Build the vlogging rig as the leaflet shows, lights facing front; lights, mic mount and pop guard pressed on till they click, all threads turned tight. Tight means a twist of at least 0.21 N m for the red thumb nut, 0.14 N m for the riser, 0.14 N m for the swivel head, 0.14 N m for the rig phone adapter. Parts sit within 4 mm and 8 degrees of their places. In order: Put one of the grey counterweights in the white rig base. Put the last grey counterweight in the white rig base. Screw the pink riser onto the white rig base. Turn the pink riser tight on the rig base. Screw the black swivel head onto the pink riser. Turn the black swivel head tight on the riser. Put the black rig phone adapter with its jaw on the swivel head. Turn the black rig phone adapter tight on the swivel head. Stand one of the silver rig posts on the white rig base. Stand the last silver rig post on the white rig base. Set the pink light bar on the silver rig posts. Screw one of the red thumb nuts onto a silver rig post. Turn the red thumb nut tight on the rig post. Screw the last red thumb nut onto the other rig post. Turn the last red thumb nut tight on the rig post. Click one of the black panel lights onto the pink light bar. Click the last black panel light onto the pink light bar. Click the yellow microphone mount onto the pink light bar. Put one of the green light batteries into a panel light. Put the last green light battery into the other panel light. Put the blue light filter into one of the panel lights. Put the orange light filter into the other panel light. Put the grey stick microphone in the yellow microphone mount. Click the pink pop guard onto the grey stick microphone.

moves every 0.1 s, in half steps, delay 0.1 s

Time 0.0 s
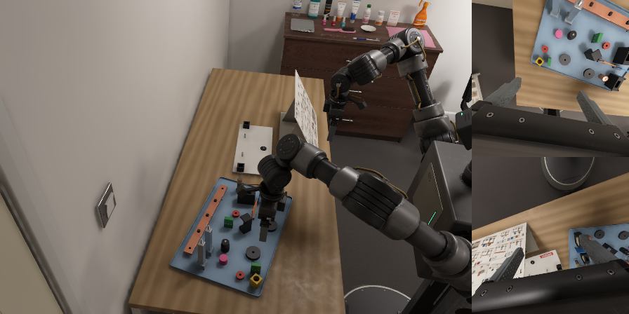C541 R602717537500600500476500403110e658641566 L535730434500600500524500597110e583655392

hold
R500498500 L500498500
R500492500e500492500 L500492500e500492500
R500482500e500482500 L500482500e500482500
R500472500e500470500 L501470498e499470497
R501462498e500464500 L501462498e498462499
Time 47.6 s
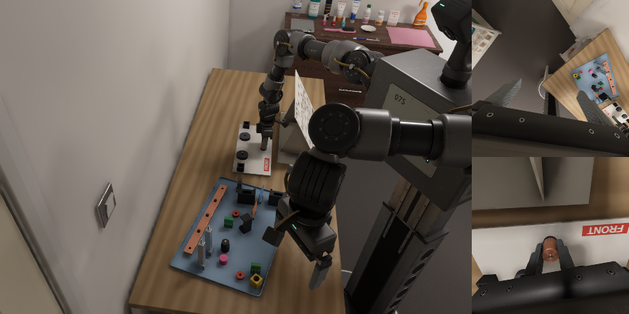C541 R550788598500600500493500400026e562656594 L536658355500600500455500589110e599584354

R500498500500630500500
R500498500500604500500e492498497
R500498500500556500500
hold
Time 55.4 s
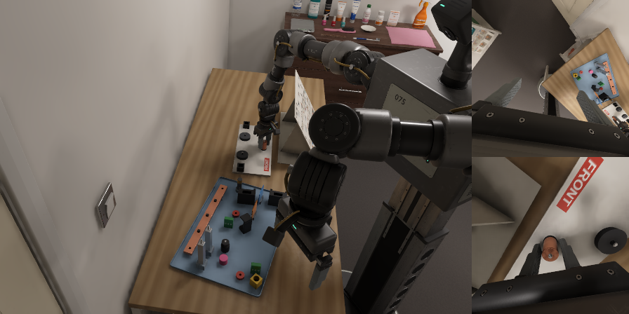C541 R549788598500600500425500434037e562656594 L536658355500600500455500589110e599584354

R500500500500378500500
R500500500500372500500
R503500499500370500500
R503500499500370500500
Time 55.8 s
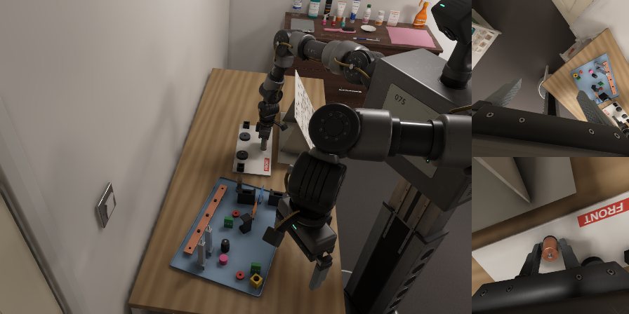C541 R549788598500600500486500401037e562656593 L536658355500600500455500589110e599584354

R502500501500370500500
R500500500500372500500
R500500500500372500500
R501498498500372500500e489500495
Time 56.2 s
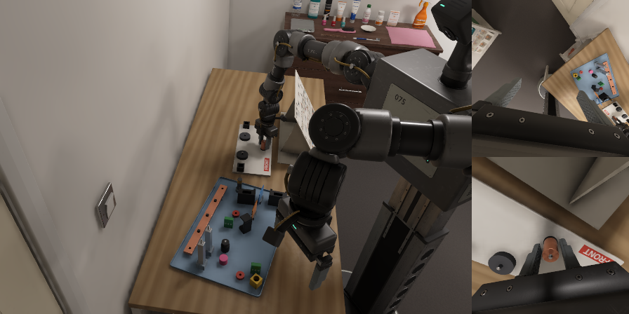C541 R549788598500600500567500426037e561656593 L536658355500600500455500589110e599584354

R500498500502370501500
R498498499502372501500
R502500501500372500500
R502500501500372500500
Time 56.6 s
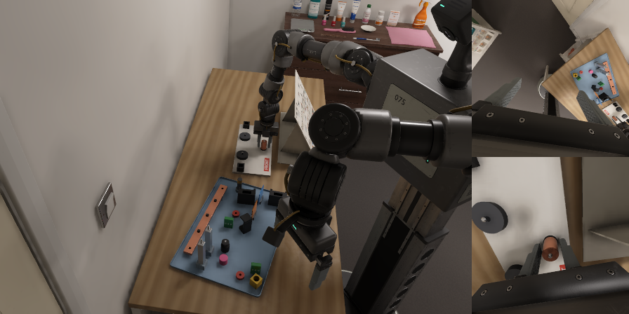C541 R549788598500600500600500503037e560656593 L536658355500600500455500589110e599584354

R500500500500372500500
R501500498500372500500
R501500498500372500500
R500500500500372500500
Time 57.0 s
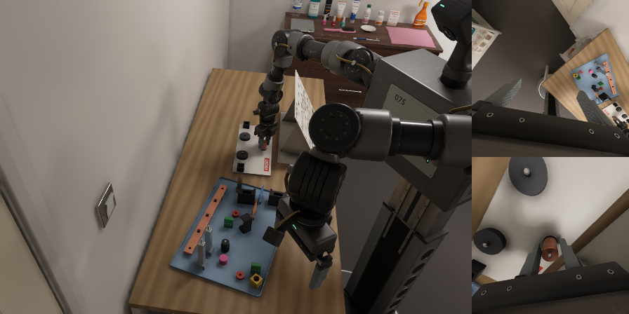C541 R549788598500600500562500578037e560656593 L536658355500600500455500589110e600584354

R500500500500372500500
R500500500500370500500
R500498500500370500500
R500498500500372500500
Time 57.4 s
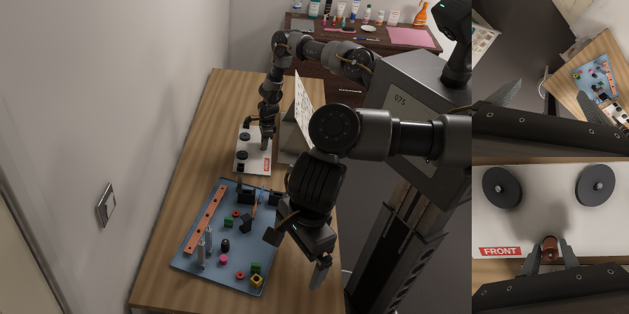C541 R549788598500600500480500598037e559656592 L536658355500600500455500589110e600584354

R500498500500372500500
R500500500500372500500e493498496
R500500500500372500500
R498500499499378502478
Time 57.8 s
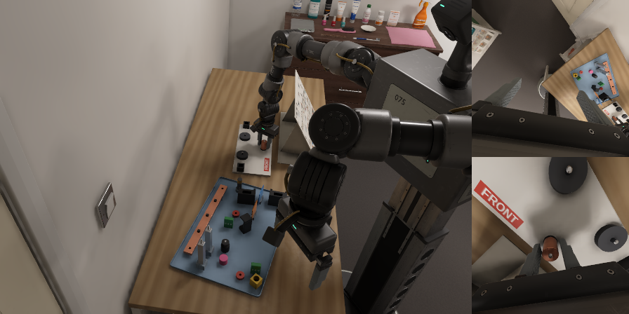C541 R550788598500600500413500548037e559656592 L536658355500600500455500589110e599584354

R500500500500418500500
R502500501500464500500
hold
R500500500500508500500
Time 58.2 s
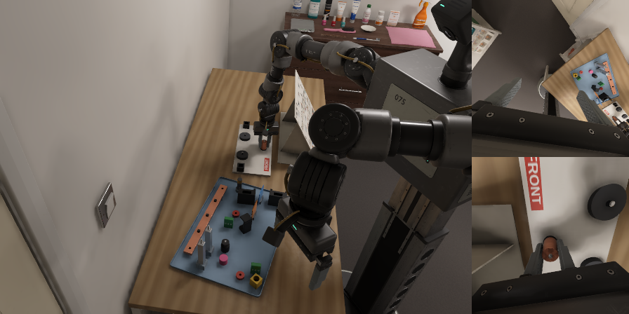C541 R549788598500600500400500492026e558656592 L536658355500600500455500589110e599584354

R500500500500548500500
R500500500500594500500
R500500500500622500500
R500500500500626500500
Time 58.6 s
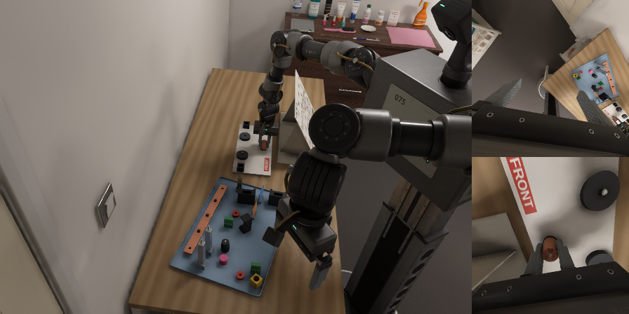C541 R549788598500600500402500522026e559656592 L536658355500600500455500589110e599584354

R500500500500626500500
R501500498500626500500
R501500498500628500500
R501500498500626500500e498500499
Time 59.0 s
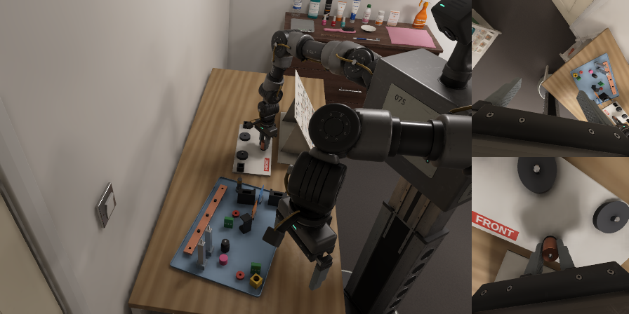C541 R549788598500600500453500588026e560656592 L536658355500600500455500589110e599584354

R501500498500628500500
R501500498500628500500
R501500498500628500500
R501500498500628500500
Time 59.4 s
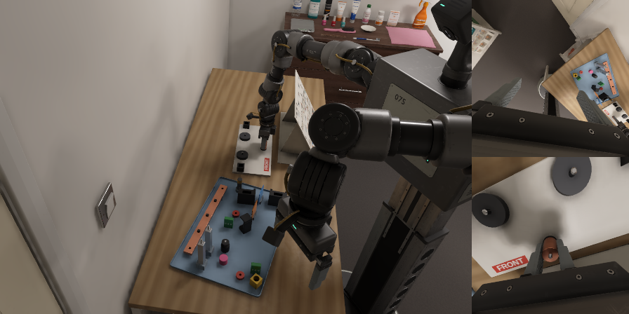C541 R549788598500600500536500593026e560656592 L536658355500600500455500589110e599584354

R501500498500628500500
R501500498500626500500
R501500498500626500500
R501500498500628500500
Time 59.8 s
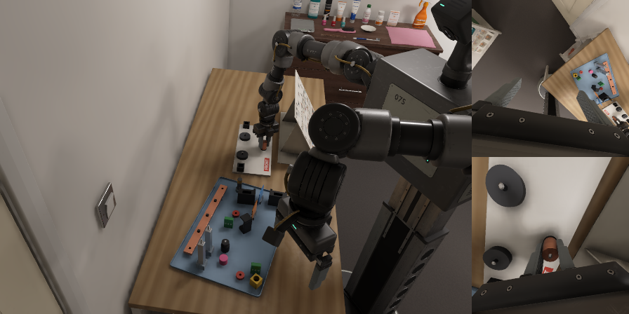C541 R549788598500600500594500534026e560656593 L536658355500600500455500589110e599584354

R501500498500628500500
R500500500500628500500
R500500500500628500500e498498499
R500500500500624500500
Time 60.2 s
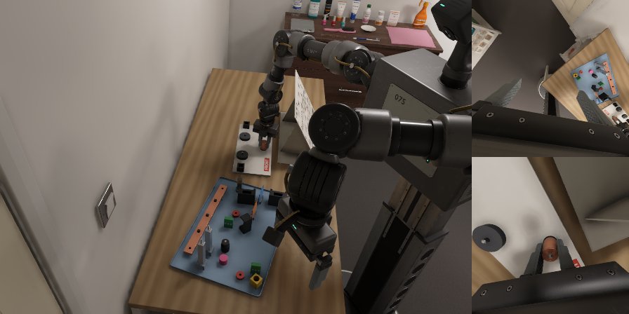C541 R549788598500600500587500451026e561656593 L536658355500600500455500589110e599584354

R500500500500604500500
R500500500500582500500
R500500500500570500500
R500500500500568500500
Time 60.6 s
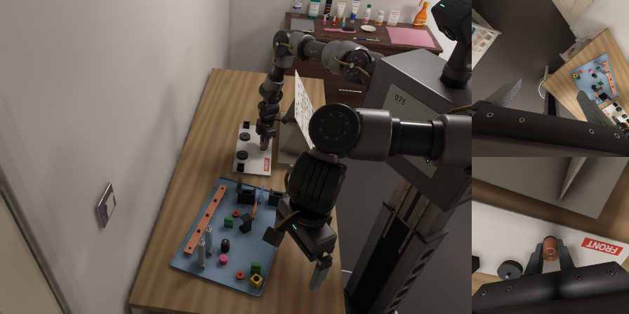C541 R549788598500600500533500406026e561656593 L536658355500600500455500589110e599584354

R500500500500566500500
R500500500500566500500
R500500500500566500500
R500500500500564500500
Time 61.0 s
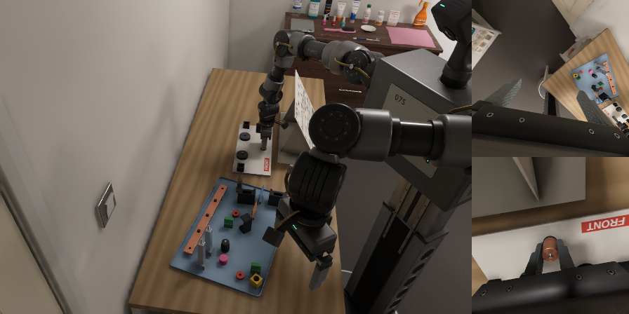C541 R549788598500600500488500401026e562656593 L536658355500600500455500589110e599584354

R500500500500550500500
R500500500500494500500
hold
R500500500500480500500
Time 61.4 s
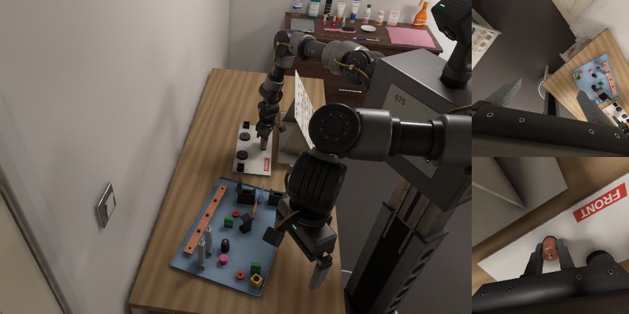C541 R549788598500600500462500407026e562657594 L536658355500600500455500589110e599584354

hold
hold
R500500500500498500515
hold
hold
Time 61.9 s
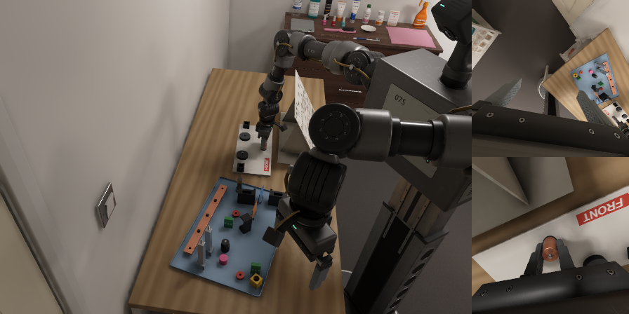C541 R549788598500600500470500405026e562657594 L536658355500600500455500589110e599584354

hold
R501496498
R501476498
R500450500
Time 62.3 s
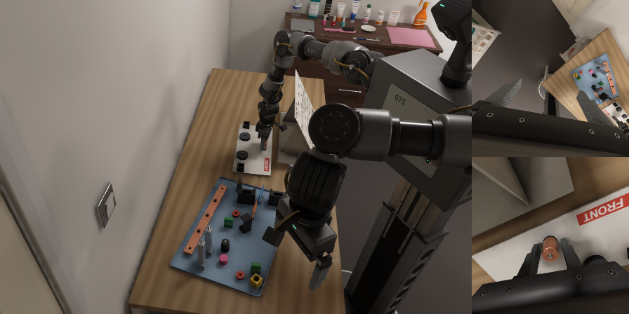C541 R549788598500600500470500405041e562656594 L536658355500600500455500589110e599584354

R495420497500494500500
R487402484500486500500
R461416453500474500500
R437448421498464499500
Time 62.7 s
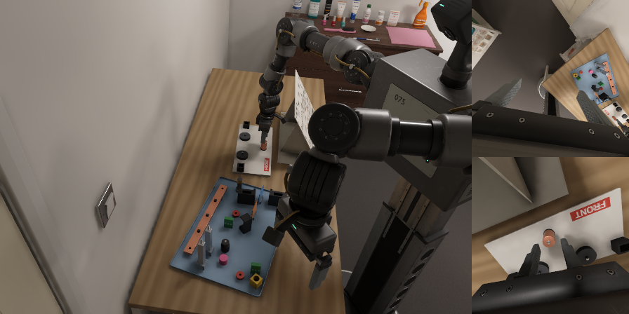C541 R548774597500600500474500403041e564643596 L536658355500600500455500589110e599584354

R419476397498462499500
R416488392500466500503
R421494388500470500500
R427494385500472500500
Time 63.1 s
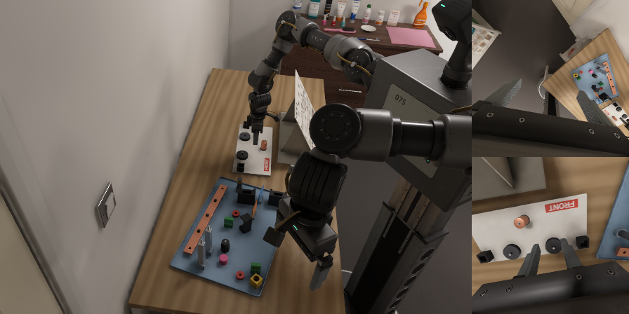C541 R535767579500600500497500400044e561643595 L536658354500600500455500589110e600584354

R432494381501474498500
R438496380501476498504
R441498375500476500500e442562443
R445502376500478500500e437558432
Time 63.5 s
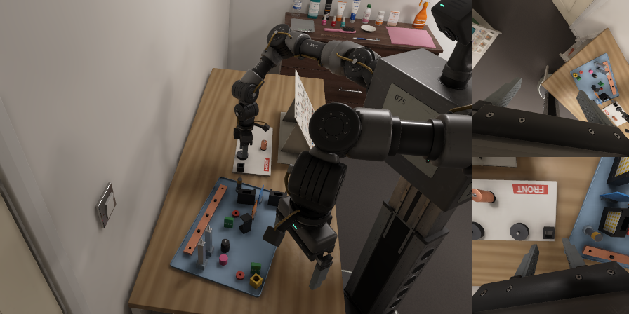C541 R521766556500600500515500401048e553655588 L536658355500600500455500589110e599584354

R449502373500478500500
R456502370500478500500
R463502368500478500500
R468504367500478500503
